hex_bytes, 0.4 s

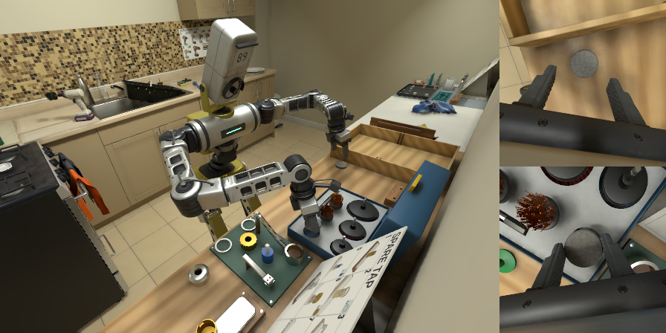R 164 544 509, 29 96 0, 1 0 -100, 48. L 373 540 915, 27 96 10, 34 0 -94, 68. Base. Camera 622, -3 55 84, 100 6 0

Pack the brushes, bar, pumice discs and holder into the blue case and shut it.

7C07F38BA800800800A6C800800800800800800627800800800
